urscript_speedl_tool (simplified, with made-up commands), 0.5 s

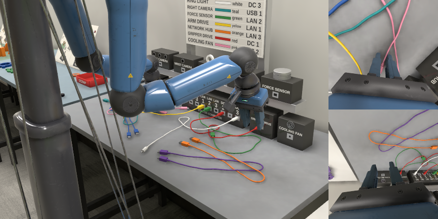R 244 478 1038, 21 94 27, -80 1 60, 34. L -64 637 1575, 8 99 13, 48 -15 86, 18. Base. Camera 654, -2 38 93, 100 5 0

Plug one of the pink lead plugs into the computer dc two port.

right: speedl(in_tool([0.000, 0.000, 0.000, 0.00, 0.00, 0.00]), a=5)
right: rq_move(163)
left: speedl(in_tool([-0.008, 0.001, -0.046, 0.04, -0.06, -0.01]), a=5)
left: rq_move(207)
set_base([0.000, 0.000, 0.000])
